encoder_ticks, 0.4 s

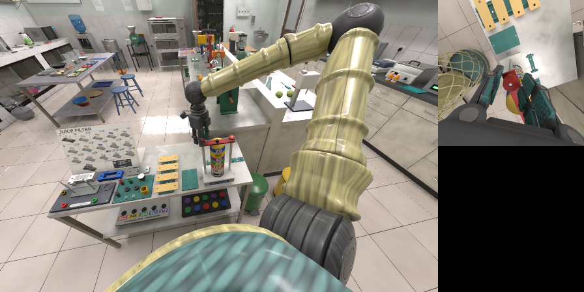R joints 150 55 24 125 -70 -66 -154, 577 -341 331, 0 0 -100, 37 -93 0, 40. Torso joints 710. Base. Head -41 44. Camera 112 -54 803, 55 -47 -69, -65 -76 0
3758,2677,2325,3475,1251,1300,293,40,710,0,0,2048,1585,2549

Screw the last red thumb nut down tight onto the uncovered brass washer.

3761,2674,2321,3475,1254,1304,324,0,710,0,0,2048,1585,2549
